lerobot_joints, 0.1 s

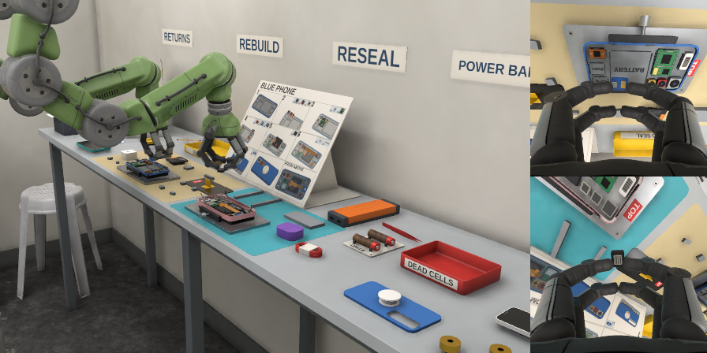R joints 1 -15 55 74 133 139 -2, 496 -183 83, 11 9 -99, -64 77 0, 11, tips 18 -14 131, 18 13 131, -18 7 129, -18 -8 129. L joints -15 -32 71 67 39 -122 -34, 454 111 54, 14 1 -99, 0 100 1, 16, tips 18 16 131, 18 -15 132, -18 -10 129, -18 11 129. Torso joints 739. Base. Camera -260 -1421 485, 56 78 -28, 81 -58 0
{"right_j1.pos": 1.1, "right_j2.pos": -14.7, "right_j3.pos": 55.5, "right_j4.pos": 73.7, "right_j5.pos": 132.5, "right_j6.pos": 138.5, "right_j7.pos": -1.5, "right_grip.pos": 9, "right_thumb_x.pos": 18.1, "right_thumb_y.pos": -13.6, "right_thumb_z.pos": 131.5, "right_index_x.pos": 18.4, "right_index_y.pos": 13.3, "right_index_z.pos": 131.4, "right_middle_x.pos": -18.4, "right_middle_y.pos": 7.3, "right_middle_z.pos": 129.1, "right_ring_x.pos": -18.4, "right_ring_y.pos": -8.3, "right_ring_z.pos": 128.6, "left_j1.pos": -14.8, "left_j2.pos": -31.7, "left_j3.pos": 70.7, "left_j4.pos": 67.0, "left_j5.pos": 39.2, "left_j6.pos": -121.6, "left_j7.pos": -34.2, "left_grip.pos": 12, "left_thumb_x.pos": 18.4, "left_thumb_y.pos": 16.4, "left_thumb_z.pos": 131.0, "left_index_x.pos": 18.4, "left_index_y.pos": -15.2, "left_index_z.pos": 131.6, "left_middle_x.pos": -18.4, "left_middle_y.pos": -10.2, "left_middle_z.pos": 129.0, "left_ring_x.pos": -18.4, "left_ring_y.pos": 10.6, "left_ring_z.pos": 129.4, "t1.pos": 738.6, "forward.pos": 0.0, "left.pos": 0.0, "turn_left.pos": 0.0}

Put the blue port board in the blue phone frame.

{"right_j1.pos": 1.1, "right_j2.pos": -14.6, "right_j3.pos": 55.5, "right_j4.pos": 73.7, "right_j5.pos": 132.6, "right_j6.pos": 138.5, "right_j7.pos": -1.5, "right_grip.pos": 0, "right_thumb_x.pos": 18.1, "right_thumb_y.pos": -9.4, "right_thumb_z.pos": 129.2, "right_index_x.pos": 17.4, "right_index_y.pos": 6.5, "right_index_z.pos": 127.5, "right_middle_x.pos": -18.4, "right_middle_y.pos": 6.6, "right_middle_z.pos": 128.5, "right_ring_x.pos": -18.4, "right_ring_y.pos": -8.4, "right_ring_z.pos": 128.4, "left_j1.pos": -18.6, "left_j2.pos": -31.6, "left_j3.pos": 70.3, "left_j4.pos": 66.3, "left_j5.pos": 38.3, "left_j6.pos": -119.8, "left_j7.pos": -30.8, "left_grip.pos": 1, "left_thumb_x.pos": 18.4, "left_thumb_y.pos": 13.0, "left_thumb_z.pos": 129.2, "left_index_x.pos": 18.4, "left_index_y.pos": -8.7, "left_index_z.pos": 128.6, "left_middle_x.pos": -18.4, "left_middle_y.pos": -9.3, "left_middle_z.pos": 128.2, "left_ring_x.pos": -18.4, "left_ring_y.pos": 9.1, "left_ring_z.pos": 128.4, "t1.pos": 738.6, "forward.pos": 0.0, "left.pos": 0.0, "turn_left.pos": 0.0}
